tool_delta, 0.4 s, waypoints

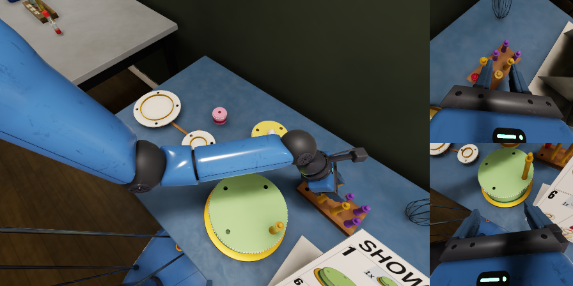R 30 479 -48, 10 71 70, 99 0 -14, 94. L 317 537 174, 68 71 -18, -25 0 -97, 37. Base. Camera 669, -2 86 52, 100 2 0

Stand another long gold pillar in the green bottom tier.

L473499526500501500500 B500500500
